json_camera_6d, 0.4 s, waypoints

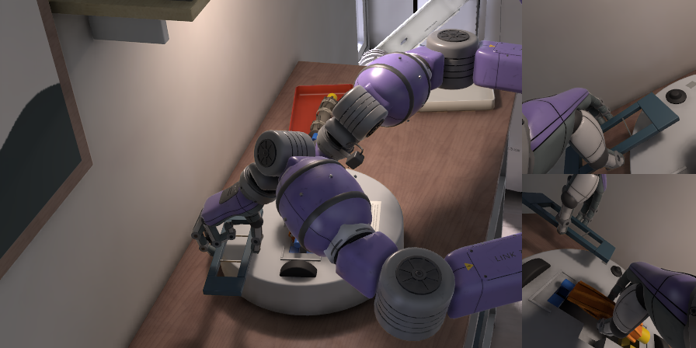R 76 63 1539, 10 80 59, -98 -2 20, 18, tips 15 24 124, 15 69 126, 6 45 63, -10 43 56. L -45 116 1420, 11 80 59, 98 1 -19, 54, tips 15 -12 125, 24 -81 125, 6 -81 125, -11 -43 56. Base. Camera 1064, -11 -80 -59
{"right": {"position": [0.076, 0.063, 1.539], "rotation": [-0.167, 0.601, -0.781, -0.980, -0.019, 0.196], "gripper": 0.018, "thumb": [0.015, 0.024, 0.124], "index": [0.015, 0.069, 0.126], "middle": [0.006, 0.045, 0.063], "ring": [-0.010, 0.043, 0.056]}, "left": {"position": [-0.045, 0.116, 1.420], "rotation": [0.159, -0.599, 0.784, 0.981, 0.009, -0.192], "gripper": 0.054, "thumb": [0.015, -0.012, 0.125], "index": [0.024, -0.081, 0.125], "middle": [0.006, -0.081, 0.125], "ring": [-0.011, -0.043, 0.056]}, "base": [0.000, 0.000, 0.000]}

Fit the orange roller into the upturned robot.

{"right": {"position": [0.083, 0.087, 1.553], "rotation": [-0.173, 0.605, -0.777, -0.979, -0.020, 0.203], "gripper": 0.004, "thumb": [0.016, 0.038, 0.121], "index": [0.017, 0.054, 0.122], "middle": [0.006, 0.045, 0.063], "ring": [-0.010, 0.042, 0.056]}, "left": {"position": [-0.045, 0.116, 1.419], "rotation": [0.166, -0.600, 0.782, 0.980, 0.013, -0.198], "gripper": 0.040, "thumb": [0.018, -0.051, 0.114], "index": [0.022, -0.061, 0.122], "middle": [0.005, -0.062, 0.120], "ring": [-0.011, -0.043, 0.056]}, "base": [0.000, 0.000, 0.000]}
